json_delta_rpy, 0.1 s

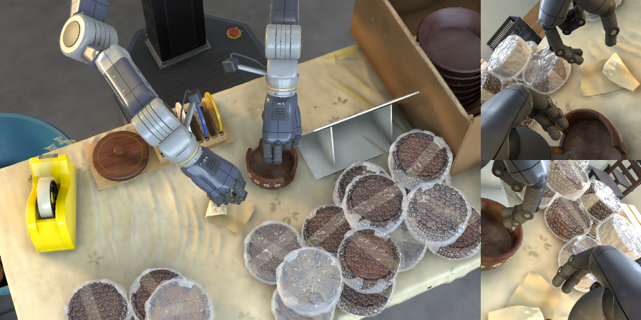R 709 -237 83, 0 0 -100, 77 63 0, 39, tips 15 20 124, 24 74 125, 7 74 125, -10 40 66, -22 39 60. L 669 -96 82, 0 0 -100, -87 50 0, 25, tips 15 -29 124, 21 -72 126, 4 -65 125, -10 -37 59, -21 -37 55. Camera 1364 -508 1408, -46 22 -86, 46 89 -2

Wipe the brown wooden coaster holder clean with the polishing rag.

{"right": {"position": {"x": -0.2, "y": 0.7, "z": -1.2}, "grip": 0.40}, "left": {"position": {"x": -0.2, "y": -0.1, "z": -0.7}}}
